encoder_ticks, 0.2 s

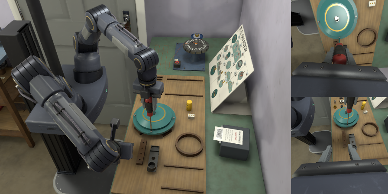R joints 50 26 9 78 15 93 -132, 389 -419 212, 1 71 -71, 100 -2 0, 50. L joints -56 65 -20 51 5 81 121, 454 -202 206, 0 0 -100, 98 -22 0, 33. Torso joints 528. Base. Camera 605 -986 958, -15 74 -66, 99 15 -6
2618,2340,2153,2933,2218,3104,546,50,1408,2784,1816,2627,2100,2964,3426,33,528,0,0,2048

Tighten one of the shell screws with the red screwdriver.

2618,2341,2153,2932,2218,3104,547,50,1404,2789,1801,2638,2113,2951,3497,0,528,0,0,2048
